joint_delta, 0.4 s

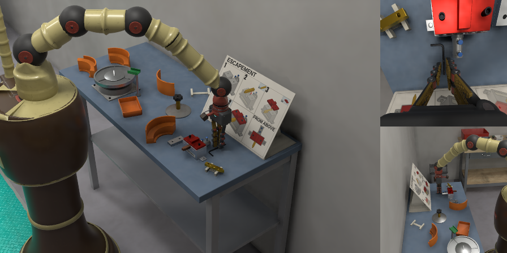R joints 33 57 22 57 0 43 -37, 648 -393 24, -1 1 -100, -7 100 1, 13. Torso joints 389. Base. Camera -356 -1879 1380, 41 71 -58, 86 -51 -1

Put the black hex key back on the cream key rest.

R500510500493500496500494 B500500500
